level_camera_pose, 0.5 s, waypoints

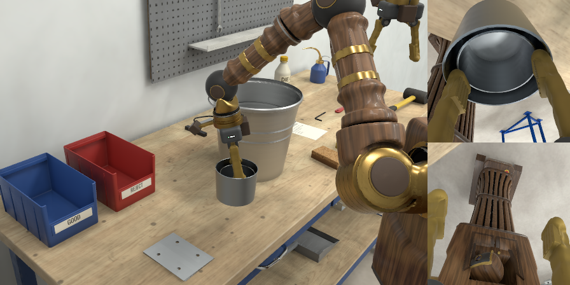R 420 268 1005, 1 100 0, 100 -1 7, 100. L 68 526 921, 21 98 1, -6 0 100, 68. Camera 714, 1 45 89, 100 -2 0
R605567501501600500600499507100 L517632480521598501494500600068

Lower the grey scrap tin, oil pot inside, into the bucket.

R605567501500600500600500507100 L520607488519598510453500588086
